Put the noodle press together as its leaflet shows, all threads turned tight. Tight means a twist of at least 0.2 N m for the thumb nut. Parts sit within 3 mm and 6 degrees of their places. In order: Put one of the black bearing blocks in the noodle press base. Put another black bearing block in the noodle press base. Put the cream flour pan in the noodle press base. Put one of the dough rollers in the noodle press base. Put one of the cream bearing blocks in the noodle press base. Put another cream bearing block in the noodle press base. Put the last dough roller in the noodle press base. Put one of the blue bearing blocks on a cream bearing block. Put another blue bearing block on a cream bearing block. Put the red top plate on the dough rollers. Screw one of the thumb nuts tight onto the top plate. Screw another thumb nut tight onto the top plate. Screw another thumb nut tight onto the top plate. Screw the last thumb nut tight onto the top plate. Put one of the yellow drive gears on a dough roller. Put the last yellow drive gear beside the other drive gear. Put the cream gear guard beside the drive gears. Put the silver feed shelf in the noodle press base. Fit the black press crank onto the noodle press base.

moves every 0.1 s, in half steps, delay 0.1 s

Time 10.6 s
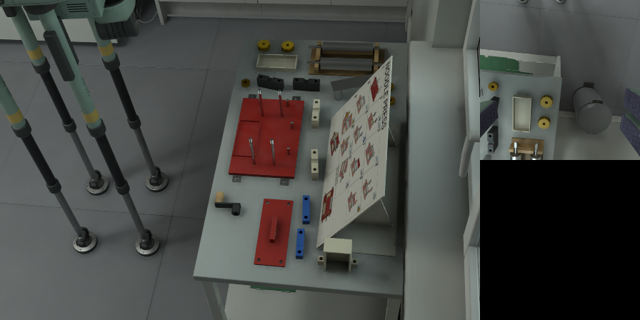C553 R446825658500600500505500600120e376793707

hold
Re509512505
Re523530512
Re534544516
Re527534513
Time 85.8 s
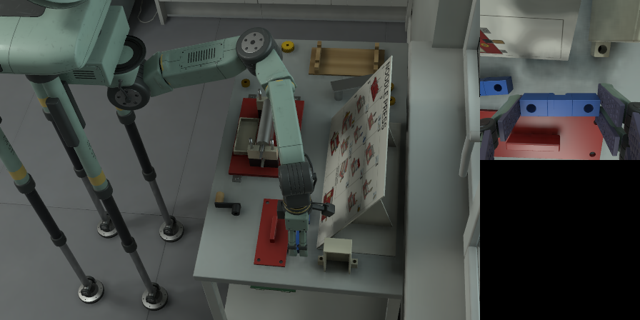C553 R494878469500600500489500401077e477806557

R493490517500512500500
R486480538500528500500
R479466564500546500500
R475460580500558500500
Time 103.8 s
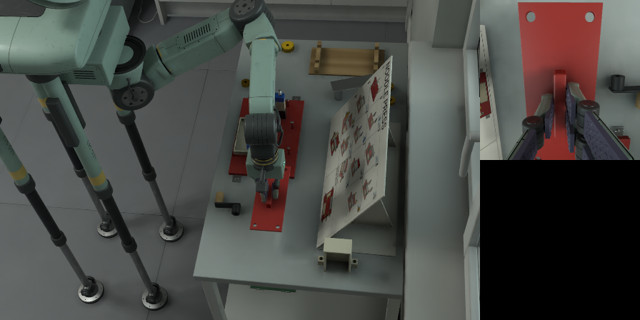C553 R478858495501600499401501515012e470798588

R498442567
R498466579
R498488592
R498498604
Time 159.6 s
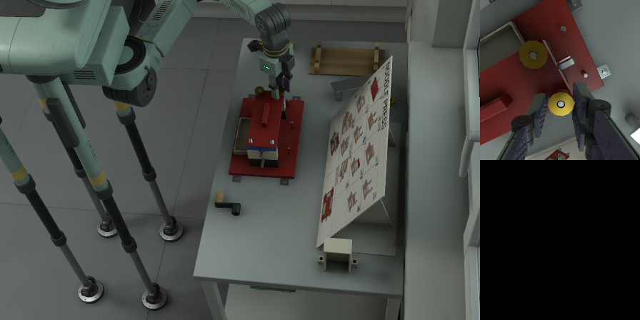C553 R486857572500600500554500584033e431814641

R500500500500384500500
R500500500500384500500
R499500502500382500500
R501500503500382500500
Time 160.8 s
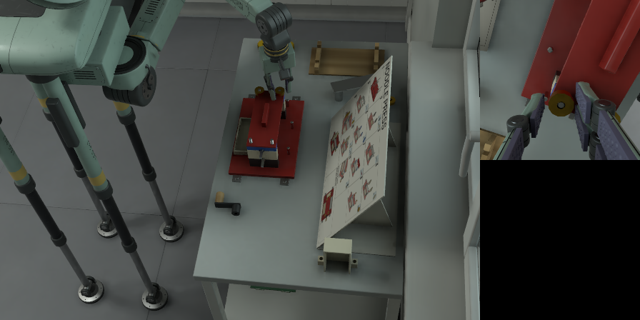C553 R486857572500600500410500456033e426800639

R498500499500384500500e497498501
R500500500500386500500e498496499
R500500500500384500500e498496499
R500500500500384500500e498496499
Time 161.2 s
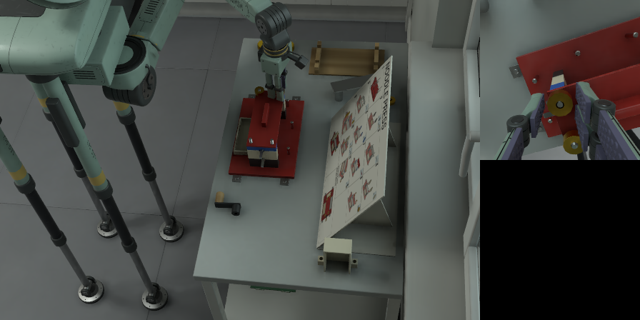C553 R486857572500600500476500403033e425799639

R498500499500384500500e504510502
R498500499500384500500e500502500
R500500500500382500500e499502502
R500500500500384500500e501498498
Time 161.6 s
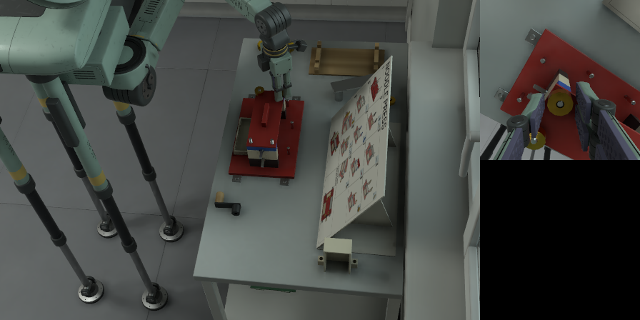C553 R486857572500600500550500414033e425800640

R501500498500384500500e504506500
R501500498502386501500e501494498
R501500498500382500500
R500500500500388500482
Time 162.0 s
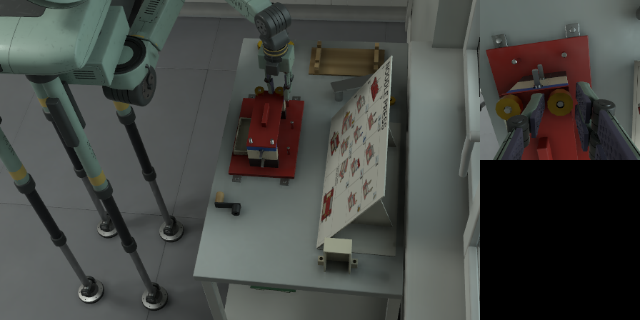C553 R486857572500600500598500482033e426800639

R499500502500428500500e492480493
R500500500500476500500e506518506
R500500500500536500500e517550514
R500500500500584500500
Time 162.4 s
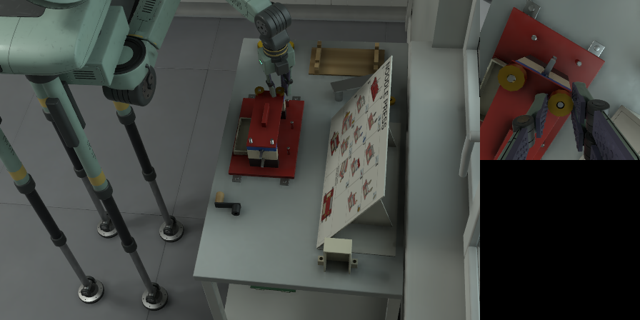C553 R486857572500600500595500532025e425799639

R500500500500608500500
R500500500500616500500e511530506
R500500500500618500500
R500500500499620502500
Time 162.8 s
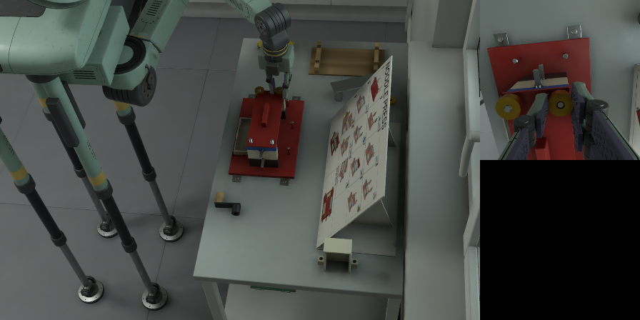C553 R486857572500600501593500464024e428805641

R500500500499620502500e512532502
R500500500500618500500e502508501
R500500500500618500500e497496501
R500500500500618500500e502506501
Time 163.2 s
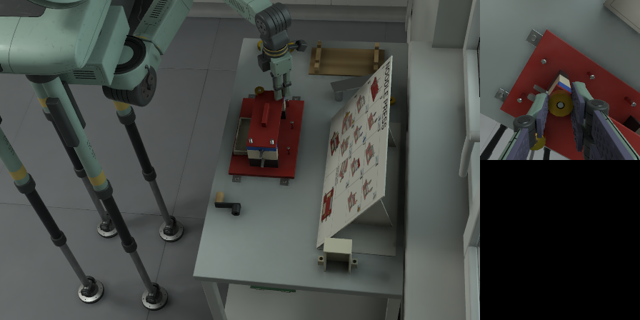C553 R486857572500600500520500402024e429810641

R500500500500618500500e497498501
R500500500500620500500
R500500500500618500500e497498501
R500500500500616500500e501498498
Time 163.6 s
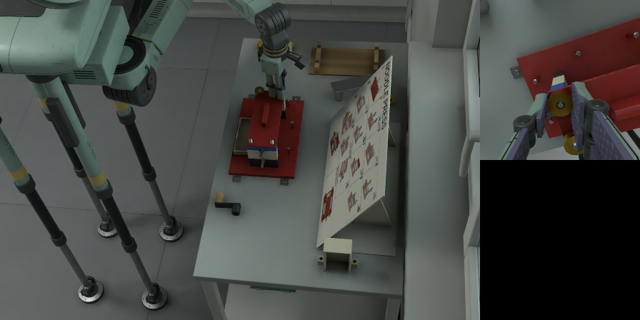C553 R486857572500600500445500416024e429811641

R500500500500618500500e501498498
R500500500502620501500e503500499
R500500500502618501500e501494498
R500500500500618500500e502496496
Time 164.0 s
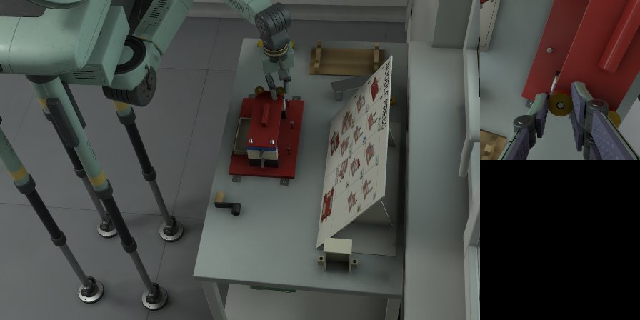C553 R486857572500600500400500500024e429810641

R500500500500616500500e503504499
R500500500500616500500e501498498
R501500498500618500500e505508498
R501500498500618500500e501496498
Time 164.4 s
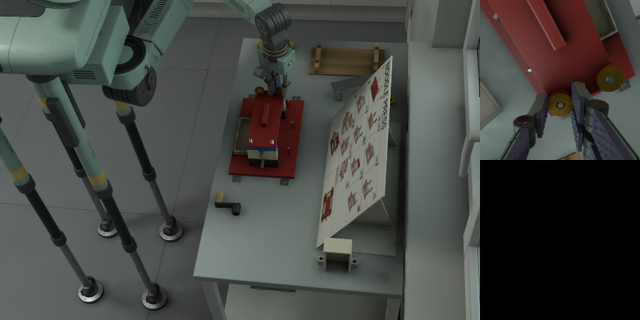C553 R486857572500600500428500570024e429810641

R501500498500620500500e504500497
R500500500500618500500e501498498
R501500498500618500500e500500500
R501500498500614500500
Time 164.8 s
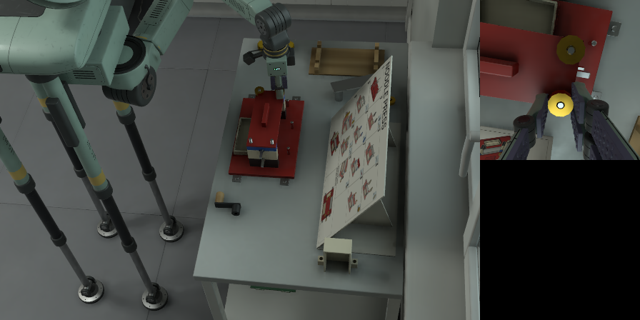C553 R486857572500600500520500598024e430811641

R501500498500578500500
R501500498500530500500
hold
hold
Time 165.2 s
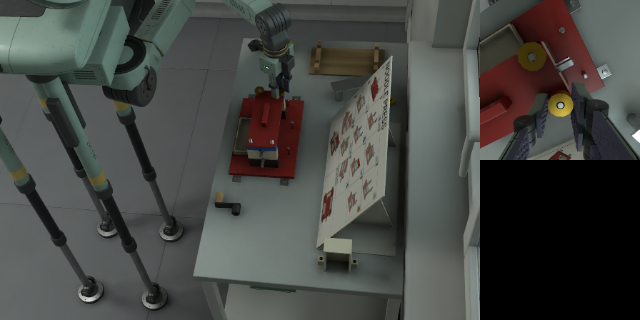C553 R486857572500600500562500579024e431814641

R501500498500496500510
R501500498500484500509
R501500498500444500500
R500500500500404500500
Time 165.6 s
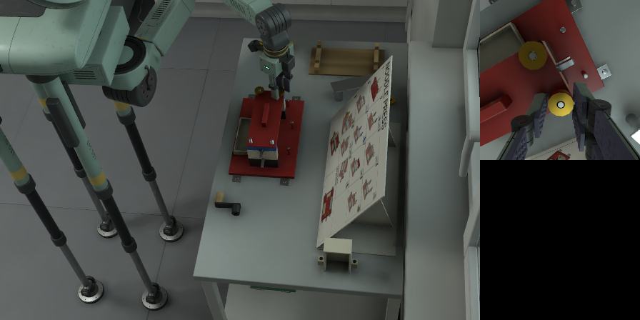C553 R486857572500600500553500585033e430812641

R500500500500388500500e484454496
R502500501500384500500
R501500503500384500500
R500500500500384500500
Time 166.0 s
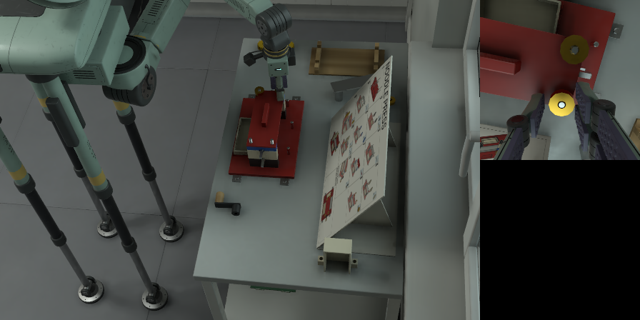C553 R486857572500600500474500596033e427803640

R500500500500382500500e493482496
R500498500500384500500e494490499
R501500503500384500500e499504502
R499500502501384498500e499504502
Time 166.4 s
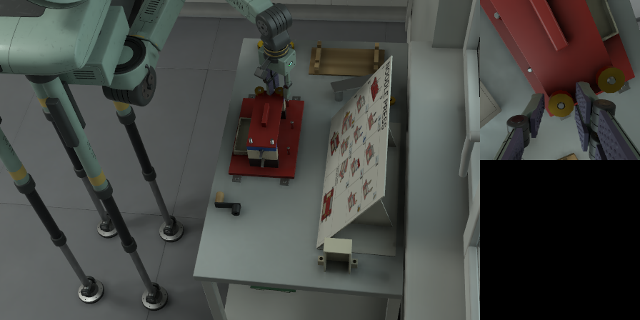C553 R486857572500600500409500541033e426800639

R500500500501384498500e501506503
R500500500500382500500e497498501
R500500500500386500500e499502502
R499500502500384500500e497498501
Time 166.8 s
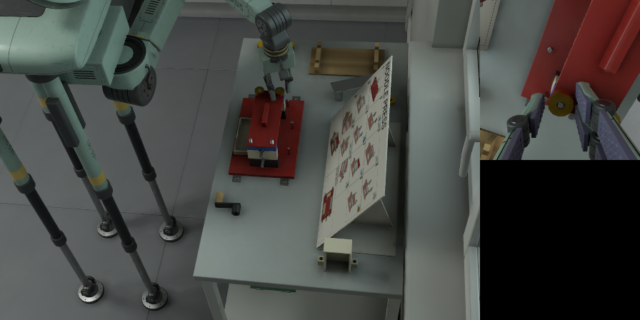C553 R486857572500600500406500466033e426800639

R498500499500384500500e496498503
R498500499500384500500e497496501
R500500500500384500500e499502502
R499500502500382500500e501508503
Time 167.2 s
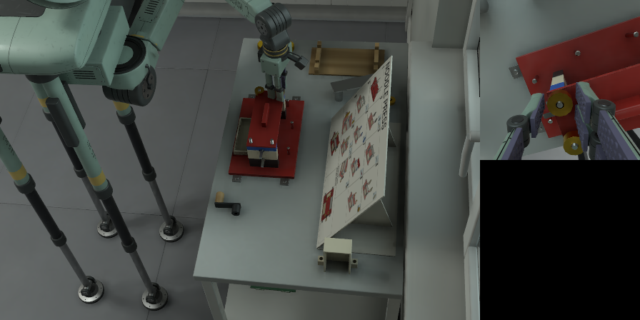C553 R486857572500600500465500406033e426799639

R500500500500384500500e500502500
R501500498500384500500e500500500
R498500499500384500500e498496499
R498500499500386500500e500498500
